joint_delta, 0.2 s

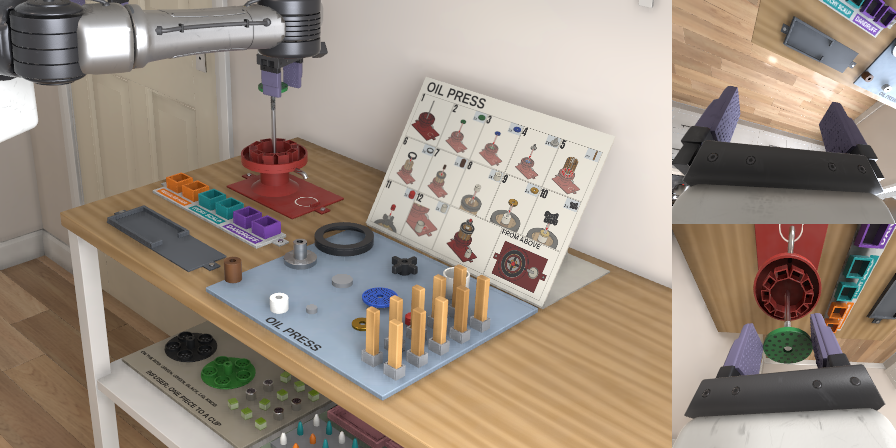R joints 86 37 -93 74 89 -83 133, 637 -256 229, 2 2 -100, -99 10 -1, 57. L joints 98 14 -81 113 101 -97 94, 378 -30 387, 0 0 -100, -12 -99 0, 94. Torso joints 461. Base. Camera -989 -1202 837, 80 41 -44, 46 -89 1

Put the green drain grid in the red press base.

R468520526500523546473498 B500500500
